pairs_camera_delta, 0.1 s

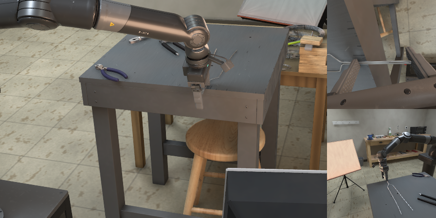R 116 -47 1595, 15 71 69, -25 70 -67, 91. Camera 685, -5 -89 -45

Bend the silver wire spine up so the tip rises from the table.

position x=+0 y=+13 z=+10 rotation rx=-6.7 ry=-0.8 rz=+2.4 grip=-27
